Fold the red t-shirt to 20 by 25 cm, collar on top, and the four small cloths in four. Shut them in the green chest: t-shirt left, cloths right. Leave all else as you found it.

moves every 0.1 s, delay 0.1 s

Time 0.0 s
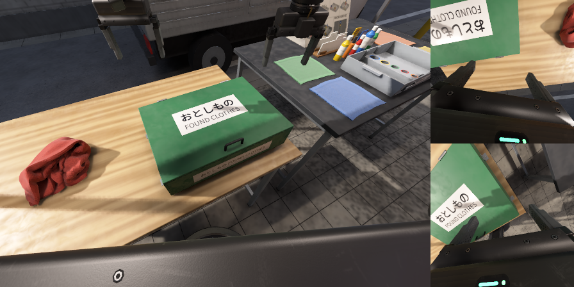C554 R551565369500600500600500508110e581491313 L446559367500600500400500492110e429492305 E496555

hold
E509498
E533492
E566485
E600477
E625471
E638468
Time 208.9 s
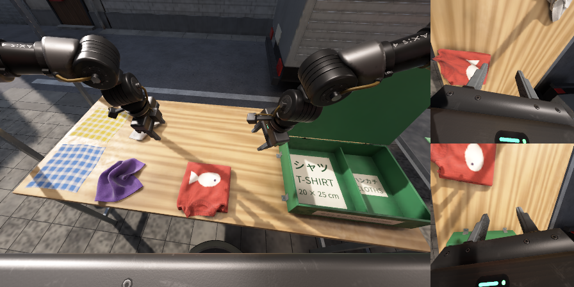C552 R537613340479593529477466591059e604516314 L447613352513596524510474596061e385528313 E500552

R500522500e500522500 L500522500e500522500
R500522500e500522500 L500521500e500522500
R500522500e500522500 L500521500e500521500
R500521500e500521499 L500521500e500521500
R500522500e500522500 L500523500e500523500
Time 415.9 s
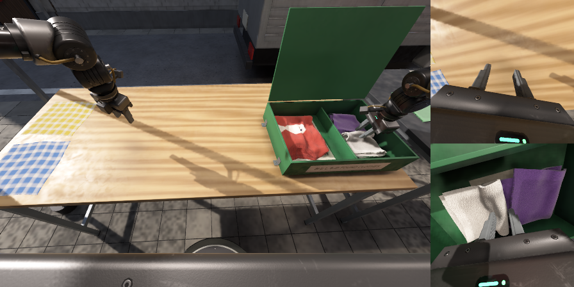C552 R657632367504598519494481598028e636546298 L411610365491598520591516463049e380521307 E500552

R499477499504500499500
R497476499505500499500
R496477499505500498500
R496477498505499498500
R495477498506499499500
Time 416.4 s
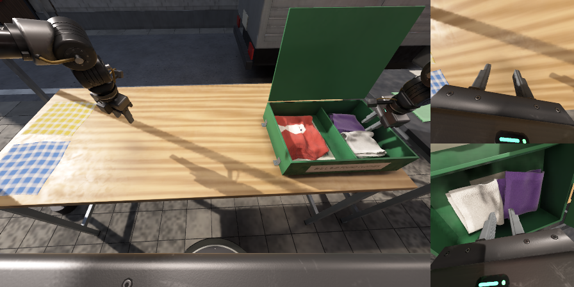C552 R656621367507596527494474596028e641541290 L411610365491597520591516463049e380521307 E500552

R494477498507499500500
R492478497507499500500
R492480498506500500500
R492483498505500500500
R493488499504500500500
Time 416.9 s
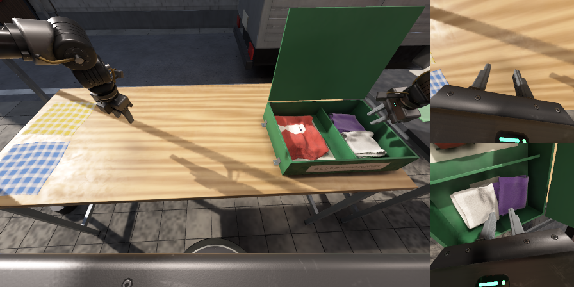C552 R653610366507592537492463593028e647538280 L411610365491597520591516463049e380521307 E500552

R495492498503500500500
R498496499
hold
hold
hold
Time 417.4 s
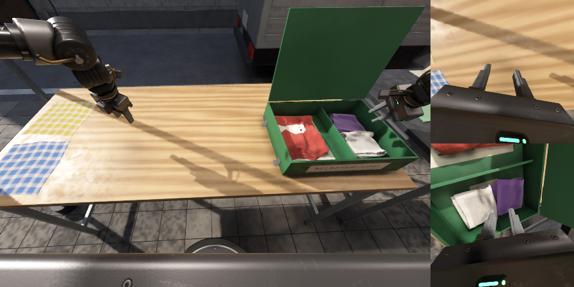C552 R651607366507591541492460591028e649538277 L411610365491597520591516463049e380521307 E500552

L494500498499502501503
L487501497498506502509
L478502495497510503500
L472504493496513503515
L468505490495514503500
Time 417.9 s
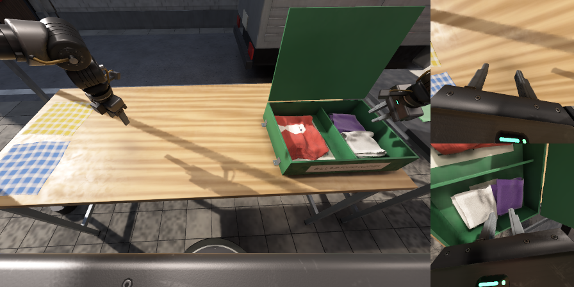C552 R651607366507591541492460591028e649538277 L405610363490598518587518454064e378521305 E500552

L465506489494515504507
L463507488494516504500
L463508487495516504508e482510487
L462508486495516504500
L461509486494516504508
